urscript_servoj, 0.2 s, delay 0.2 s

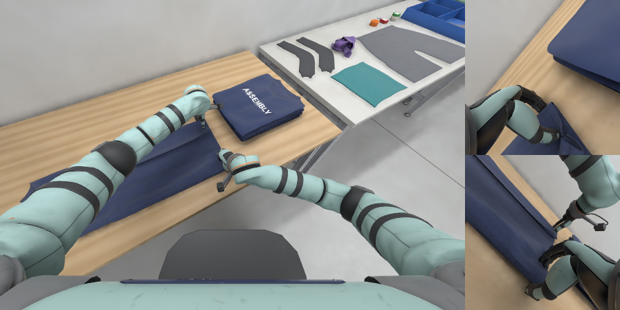R joints 39 23 -61 110 30 -85 78, 416 29 816, 12 6 -99, 88 45 14, 44, tips 12 11 104, 18 67 105, 4 67 105. L joints 59 21 -46 61 50 -92 98, 626 137 816, -9 -5 -99, -89 -45 11, 44, tips 13 -11 105, 18 -67 105, 3 -67 106. Torso joints 263. Base. Head 0 53. Camera 120 0 1375, 52 0 -86, 0 -100 0
servoj([0.6825, 0.4037, -1.0709, 1.9112, 0.5213, -1.4818, 1.3553]) # right
rq_move(117) # right
set_thumb([0.012, 0.011, 0.104]) # right
set_index([0.018, 0.067, 0.105]) # right
set_middle([0.004, 0.067, 0.105]) # right
servoj([1.0310, 0.3688, -0.8038, 1.0566, 0.8650, -1.6016, 1.7052]) # left
rq_move(116) # left
set_thumb([0.013, -0.011, 0.105]) # left
set_index([0.018, -0.067, 0.105]) # left
set_middle([0.003, -0.067, 0.106]) # left
set_torso([0.263])
set_base([0.000, 0.000, 0.0000])
set_head([0.0004, 0.9197])

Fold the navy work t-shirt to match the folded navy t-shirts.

servoj([0.6830, 0.4008, -1.0750, 1.8946, 0.5134, -1.4645, 1.3507]) # right
rq_move(113) # right
set_thumb([0.014, 0.010, 0.105]) # right
set_index([0.018, 0.068, 0.105]) # right
set_middle([0.003, 0.068, 0.105]) # right
servoj([1.0328, 0.3625, -0.8078, 1.0354, 0.8562, -1.5805, 1.6955]) # left
rq_move(115) # left
set_index([0.018, -0.068, 0.105]) # left
set_middle([0.004, -0.068, 0.105]) # left
